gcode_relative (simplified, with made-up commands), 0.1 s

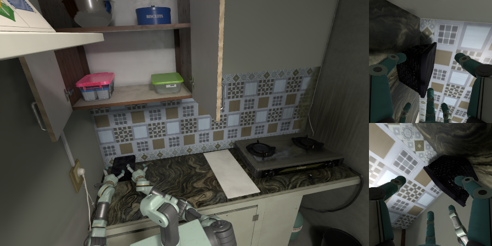R 791 47 979, 98 7 -17, -10 97 -22, 110, tips 0 -63 146, 54 31 147, -54 32 146. L 816 200 976, 96 -18 -21, 27 53 80, 109, tips 0 63 147, 54 -31 146, -54 -31 146. Base. Camera -378 80 1864, 85 -31 -43, -36 -93 -4

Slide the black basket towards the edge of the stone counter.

T1 G91 G1 X11.2 Y-4.1 Z0.3 A0.0 B0.0 C0.0 S110.1
T2 G91 G1 X11.1 Y-1.9 Z0.2 A0.0 B0.0 C0.0 S109.7
